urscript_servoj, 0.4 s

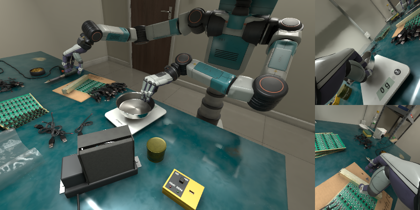R joints 36 67 -15 82 41 -72 68, 566 -615 90, 22 11 -97, 44 -90 0, 48, tips 15 16 122, 21 79 123, 4 79 123, -12 79 120, -28 81 107. L joints 72 6 -90 106 4 -79 72, 509 -196 70, 42 -12 -90, -79 45 -43, 0, tips 18 -45 121, 16 -59 122, 5 -51 123, -12 -49 118, -27 -62 107. Torso joints 290. Camera 957 131 428, -70 -42 -57, -55 83 7
servoj([0.6262, 1.1767, -0.2702, 1.4268, 0.7083, -1.2635, 1.1948]) # right
rq_move(123) # right
set_thumb([0.015, 0.016, 0.122]) # right
set_index([0.021, 0.079, 0.123]) # right
set_middle([0.004, 0.079, 0.123]) # right
set_ring([-0.012, 0.079, 0.120]) # right
set_little([-0.028, 0.081, 0.107]) # right
servoj([1.2610, 0.1101, -1.5633, 1.8505, 0.0715, -1.3708, 1.2640]) # left
rq_move(255) # left
set_thumb([0.018, -0.045, 0.121]) # left
set_index([0.016, -0.059, 0.122]) # left
set_middle([0.005, -0.051, 0.123]) # left
set_ring([-0.012, -0.049, 0.118]) # left
set_little([-0.027, -0.062, 0.107]) # left
set_torso([0.290])

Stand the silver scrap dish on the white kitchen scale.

servoj([0.6253, 1.1766, -0.2701, 1.4271, 0.7081, -1.2631, 1.1951]) # right
rq_move(122) # right
servoj([1.2492, 0.1024, -1.5708, 1.8307, 0.0517, -1.3578, 1.2683]) # left
set_thumb([0.014, -0.083, 0.094]) # left
set_index([0.020, -0.037, 0.113]) # left
set_middle([0.005, -0.037, 0.115]) # left
set_ring([-0.012, -0.046, 0.117]) # left
set_little([-0.027, -0.063, 0.107]) # left
